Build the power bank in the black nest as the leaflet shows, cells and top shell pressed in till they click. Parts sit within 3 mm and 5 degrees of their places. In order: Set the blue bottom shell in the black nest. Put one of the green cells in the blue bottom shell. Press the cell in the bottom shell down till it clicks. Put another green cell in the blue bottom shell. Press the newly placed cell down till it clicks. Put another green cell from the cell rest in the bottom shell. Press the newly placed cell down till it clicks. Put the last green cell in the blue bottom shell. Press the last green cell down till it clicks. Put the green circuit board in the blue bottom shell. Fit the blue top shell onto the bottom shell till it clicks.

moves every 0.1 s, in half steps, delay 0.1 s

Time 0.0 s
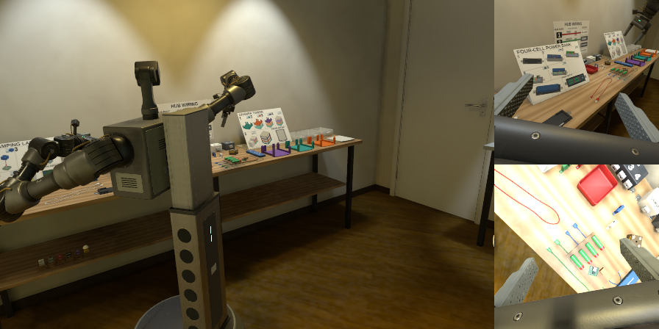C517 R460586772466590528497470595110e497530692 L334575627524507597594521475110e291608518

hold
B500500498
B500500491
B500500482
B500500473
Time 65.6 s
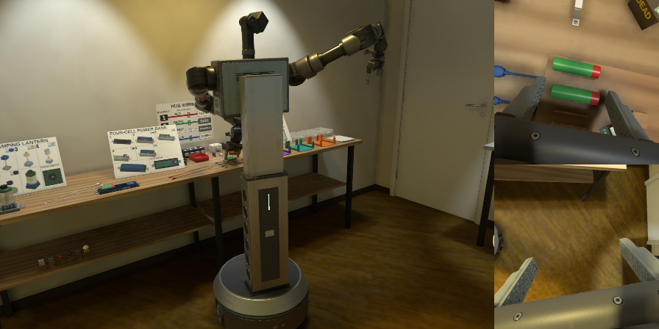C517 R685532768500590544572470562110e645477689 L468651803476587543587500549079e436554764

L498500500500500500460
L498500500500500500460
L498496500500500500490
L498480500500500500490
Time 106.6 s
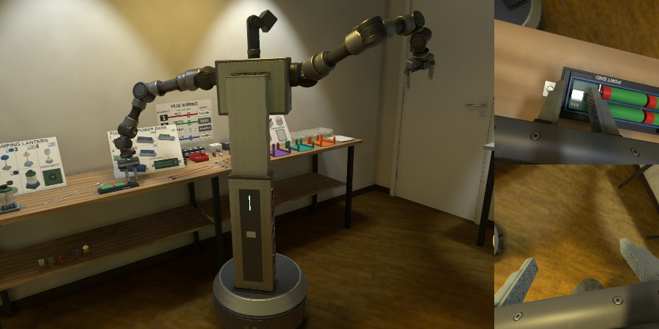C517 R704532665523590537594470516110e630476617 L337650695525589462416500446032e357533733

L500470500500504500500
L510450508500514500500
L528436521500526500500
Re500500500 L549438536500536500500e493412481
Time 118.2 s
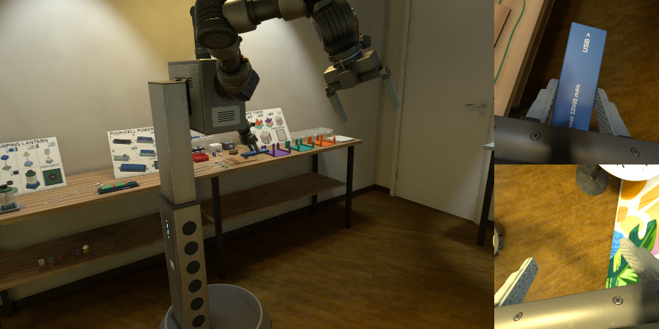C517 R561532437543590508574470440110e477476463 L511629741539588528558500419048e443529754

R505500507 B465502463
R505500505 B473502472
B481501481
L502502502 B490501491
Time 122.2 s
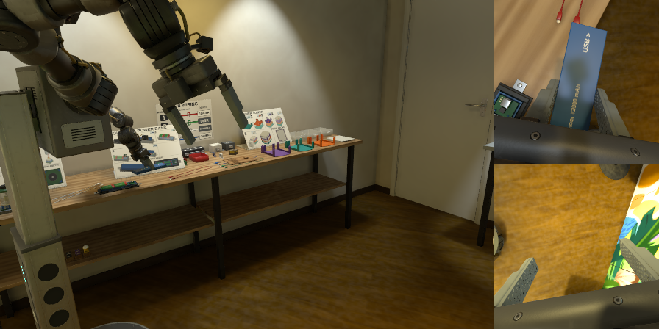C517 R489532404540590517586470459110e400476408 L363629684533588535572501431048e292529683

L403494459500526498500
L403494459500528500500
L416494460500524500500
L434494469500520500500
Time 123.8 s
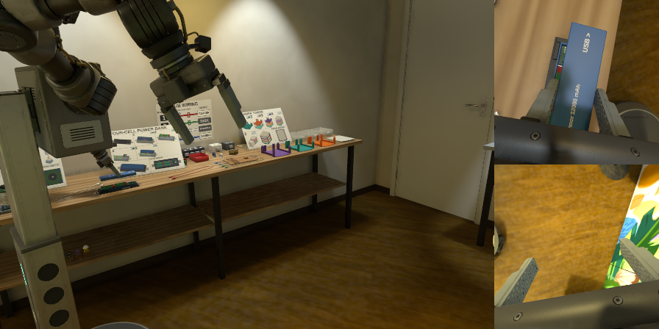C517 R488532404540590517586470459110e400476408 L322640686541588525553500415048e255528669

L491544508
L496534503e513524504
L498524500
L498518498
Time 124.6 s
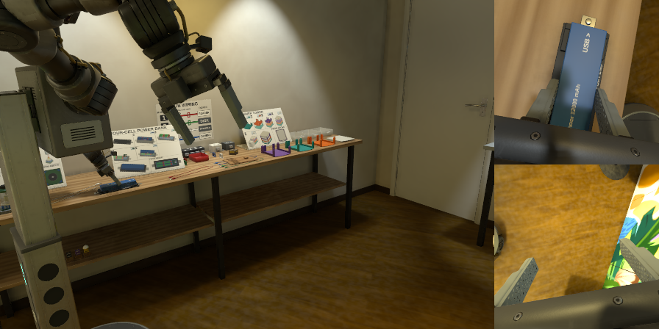C517 R489532404540590517586470459110e400476408 L321650687541588526554500416048e260534670

hold
L500508500
L500514500
L500518500498500502500
L500524500
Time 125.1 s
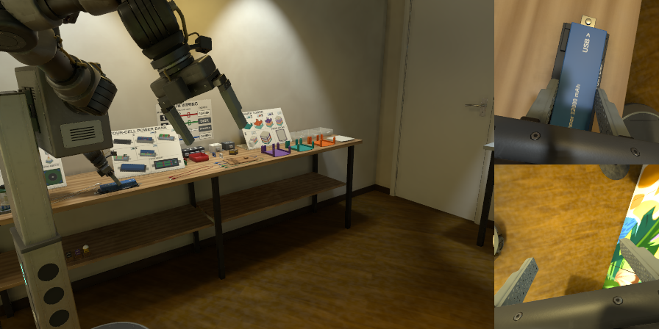C517 R489532403540590517586470459110e400476408 L321650687541587526554500416048e260535671

hold
hold
L500512498
L500504498
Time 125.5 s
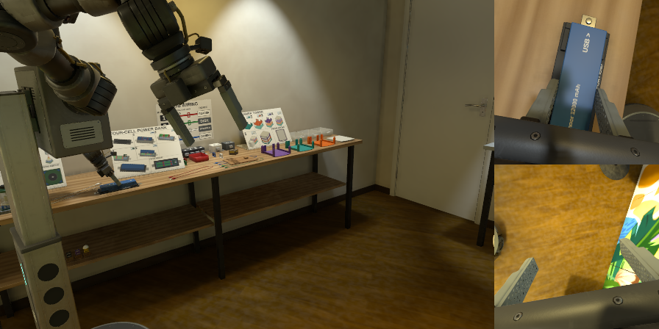C517 R489532403540590517586470459110e400477408 L321650687541587526554500416048e260535671

L500502498
hold
hold
hold
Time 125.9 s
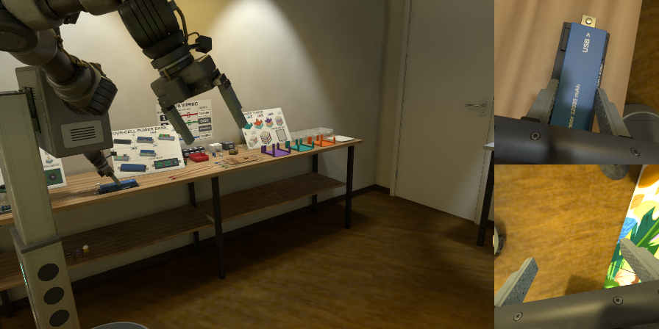C517 R488532403540590517586470459110e400476408 L321650687541587526554500416048e260535670

L500502500498502502522
hold
hold
hold
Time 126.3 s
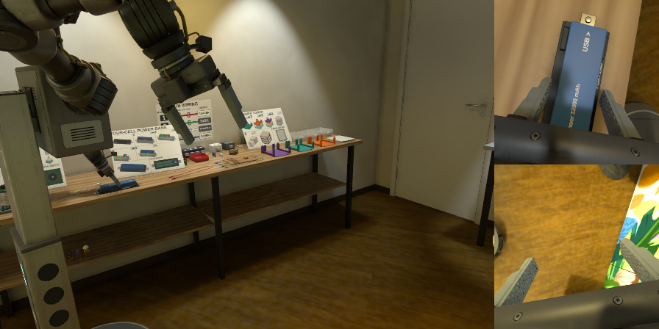C517 R489532404540590517586470459110e400476408 L321650687540588525553500415070e260535671

L500496500
L500484500
L502468498
L510452486
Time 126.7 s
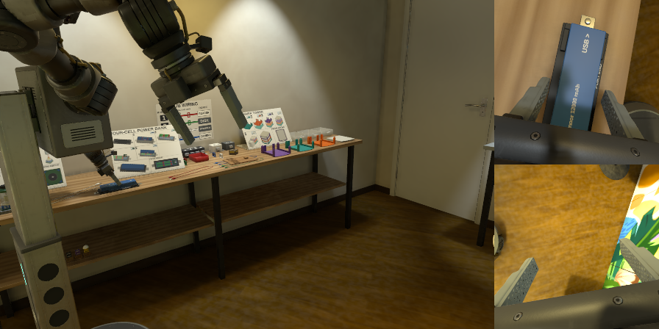C517 R489532404540590517586470459110e400476408 L321647687540588525553500415070e258532670

L518440474
L522430464
L525422459
L527420459
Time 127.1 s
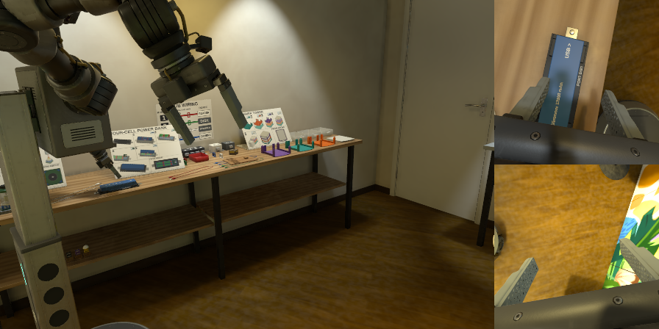C517 R489532404540590517586470459110e400476408 L325633680540588525553500415070e252526667

L525424461
L521436468
L518450474
L510474486
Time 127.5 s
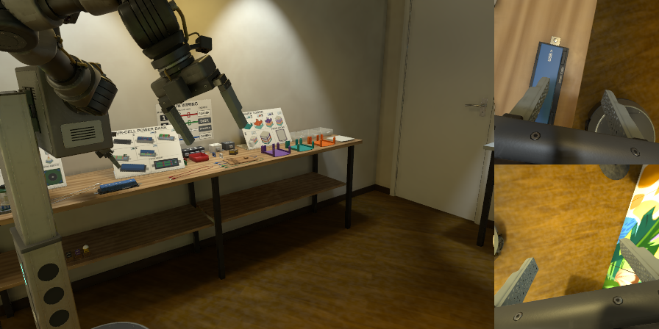C517 R489532404540590517586470459110e400476408 L329619673540588525553500415070e248522664

L503492495
hold
hold
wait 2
L502500498
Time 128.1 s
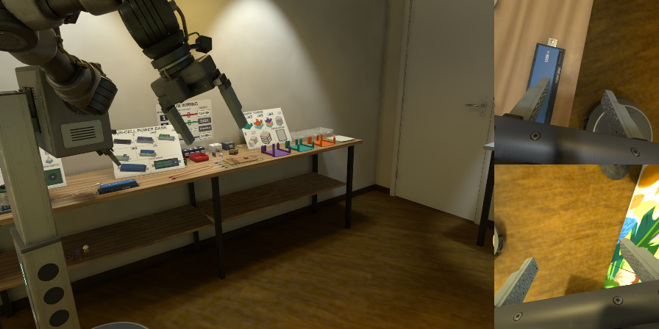C517 R489532404540590517586470459110e400476408 L330618672540588525553500415070e248522664

hold
hold
hold
hold
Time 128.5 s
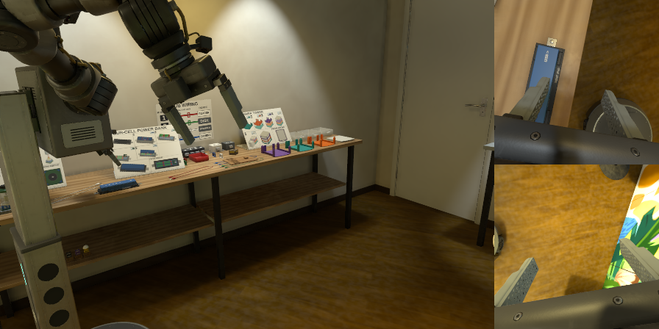C517 R489532404540590517586470459110e400476408 L330618672540588525553500415070e248522664

hold
hold
hold
hold
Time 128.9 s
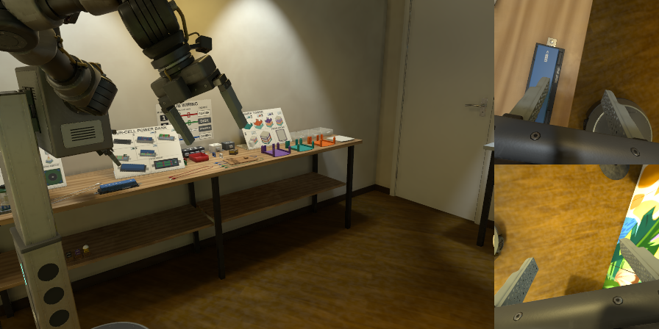C517 R489532404540590517586470459110e400476408 L330618672540588525553500415070e248522664

hold
hold
hold
hold
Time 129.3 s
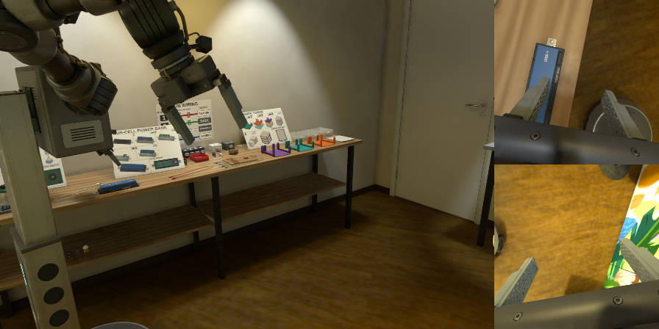C517 R489532404540590517586470459110e400476408 L330618672540588525553500415070e248522664

done
